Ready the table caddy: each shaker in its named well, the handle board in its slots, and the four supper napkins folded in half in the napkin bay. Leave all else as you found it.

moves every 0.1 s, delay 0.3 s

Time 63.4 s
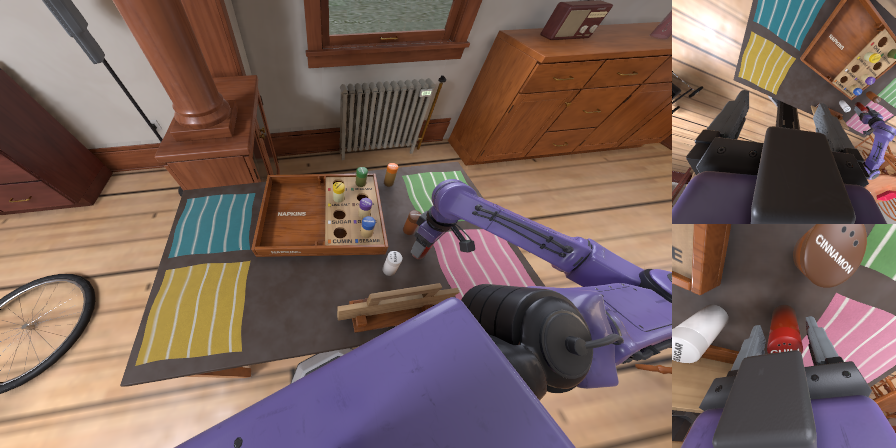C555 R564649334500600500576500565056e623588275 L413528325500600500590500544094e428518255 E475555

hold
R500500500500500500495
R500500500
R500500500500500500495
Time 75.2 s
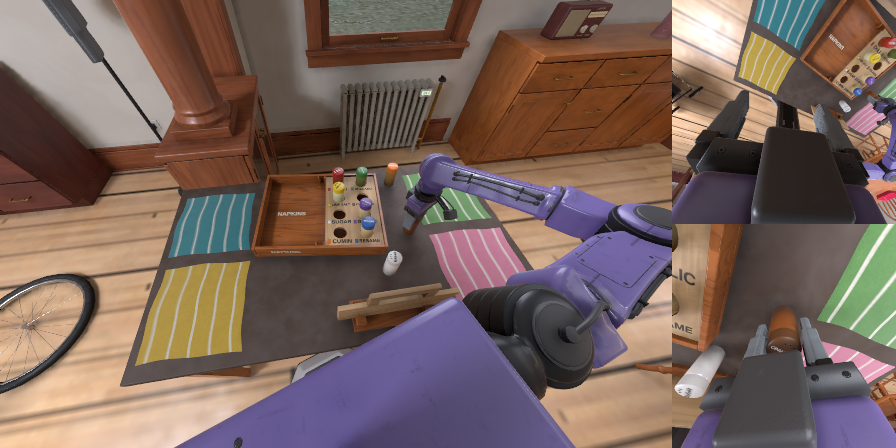C555 R560649356500600500576500565040e617576298 L413528325500600500590500544094e428518256 E475555

R500500500500500500495
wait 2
R500492499
R500483499
R500470500
R500461499
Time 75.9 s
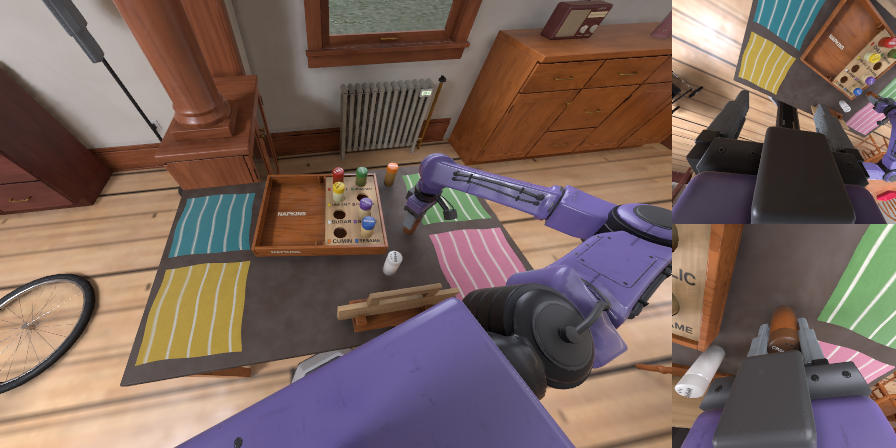C555 R560649356500600500576500565039e617576298 L413528325500600500590500544094e428518256 E475555

R500450500
R498441500
R493435505
R484435511
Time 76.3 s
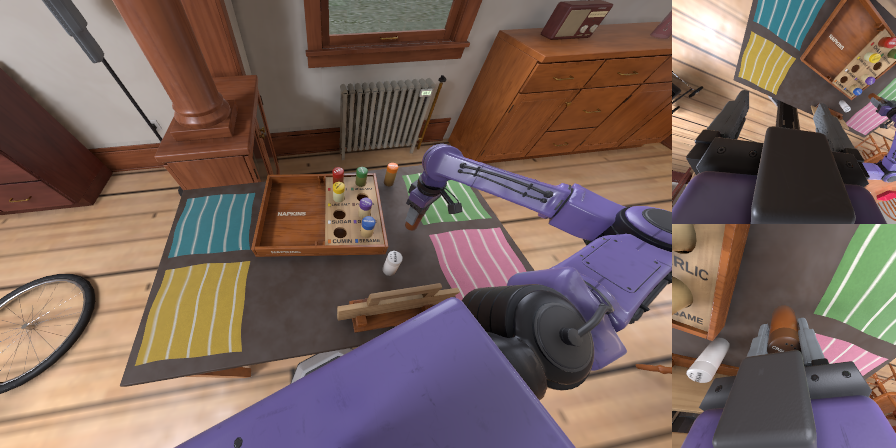C555 R560641356500600500576500565039e618576296 L413528325500600500590500544094e428518256 E475555

R469450523
R454468533
R443485541
R437494545e451477556
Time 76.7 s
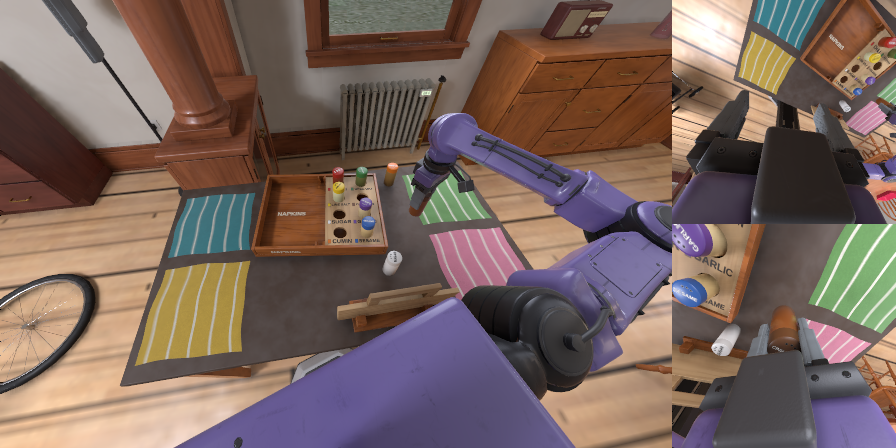C555 R556620359500600500576500565039e616573300 L413528325500600500590500544094e428518256 E475555

R436498546e446482553
R437501544
R443509540
R452519533
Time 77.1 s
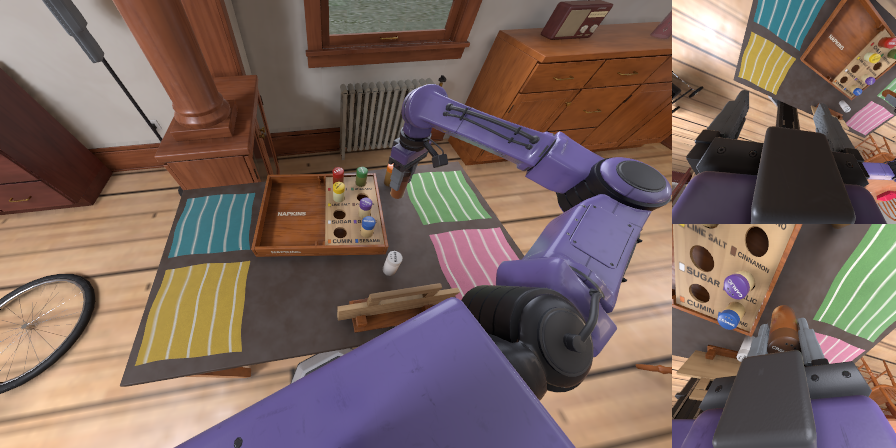C555 R542616369501600499576500565039e607566312 L413528325500600500590500544094e428518256 E475555

R467531524
R481539514
R492540507
R498538502e497515503
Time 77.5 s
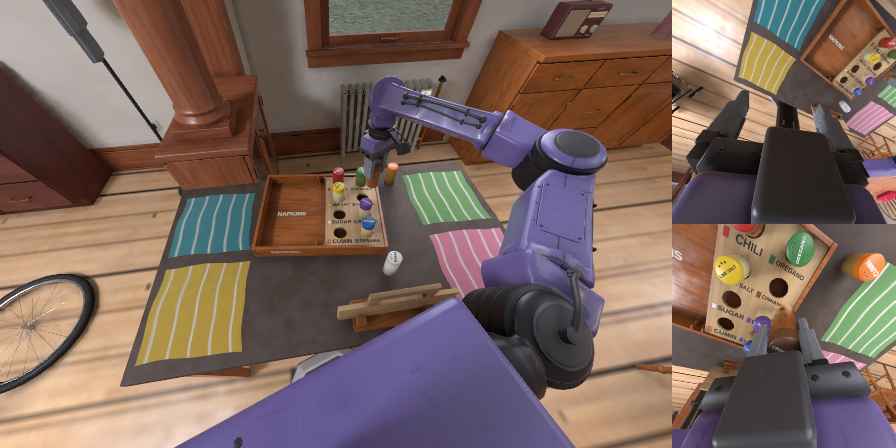C555 R525619381501600499576500565039e590563325 L413528325500600500590500544094e428518256 E475555

R500532500
R500525500
R500516500
hold
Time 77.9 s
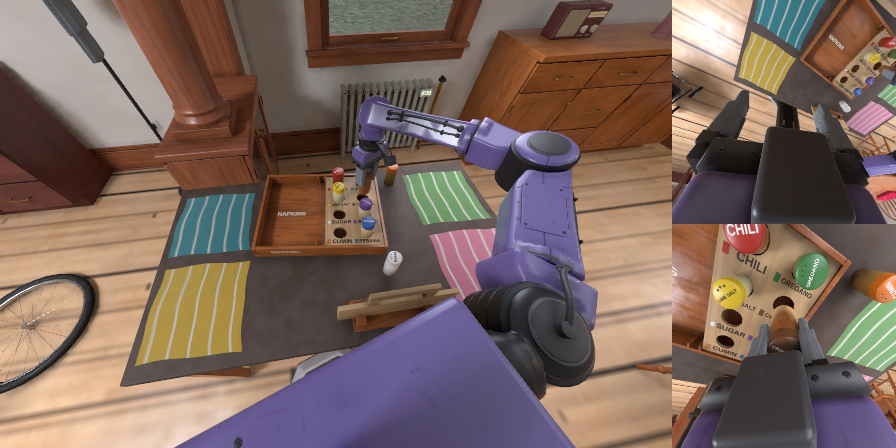C555 R521632383500600500576500565039e584567329 L413528325500600500590500544094e428518256 E475555

hold
hold
hold
R500501500
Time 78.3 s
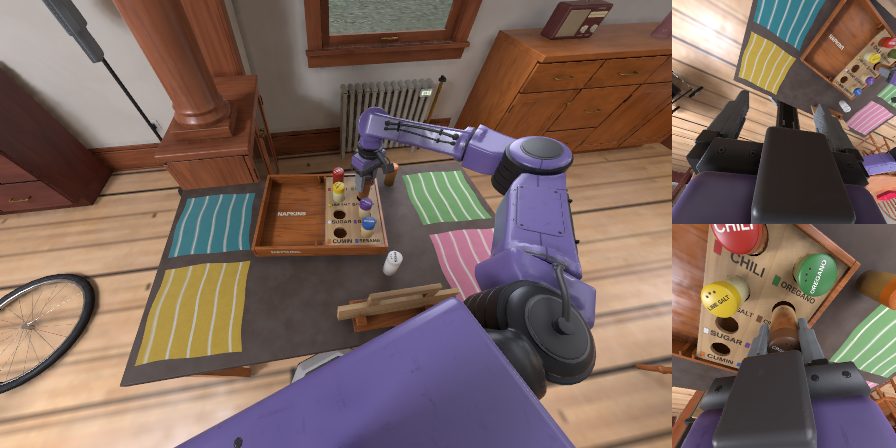C555 R522636383500600500576500565039e584568329 L413528325500600500590500544094e428518256 E475555

R500503501500499500500
R500505501
R500508501
R500511500
R500513500
R500515500
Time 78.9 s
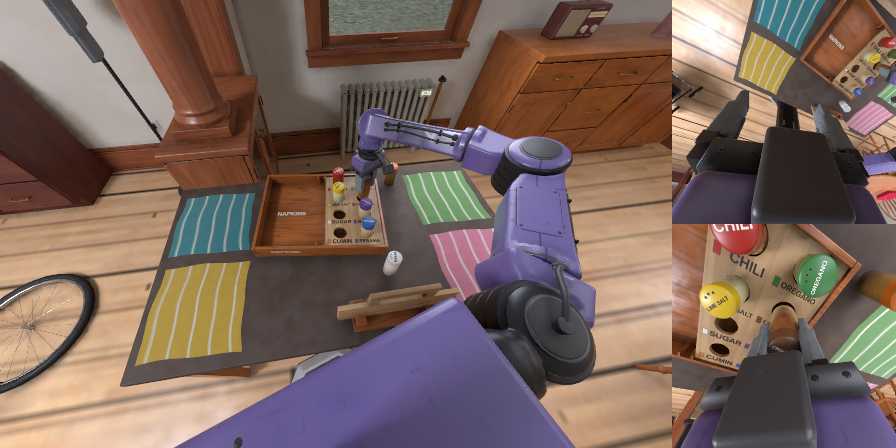C555 R521637383500600500575500566039e584569329 L413528325500600500590500544094e428518256 E475555

R500516500
R500515500
R500513499
R500510499
